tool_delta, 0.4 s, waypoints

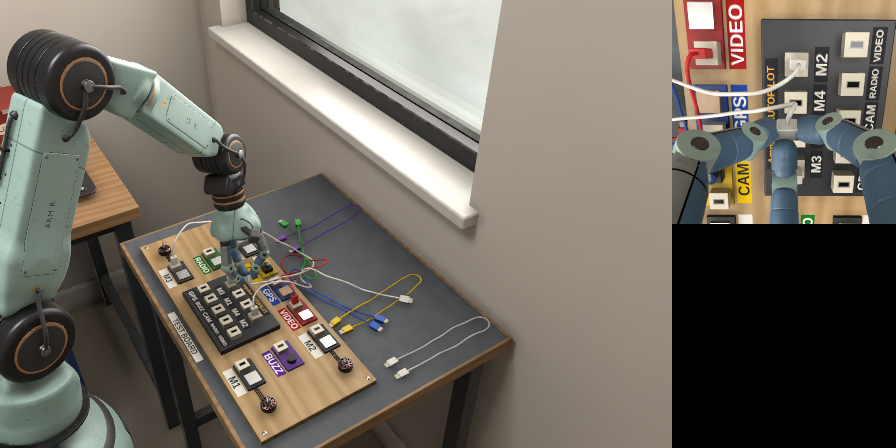R -176 834 924, 13 97 -20, -99 12 -7, 8, tips 0 -12 147, 13 9 146, -7 4 144. Base. Camera 934, 0 61 79, 100 0 0

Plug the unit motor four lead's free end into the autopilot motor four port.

R517500534500500501492t500509496i493490495m503498498 B501500500
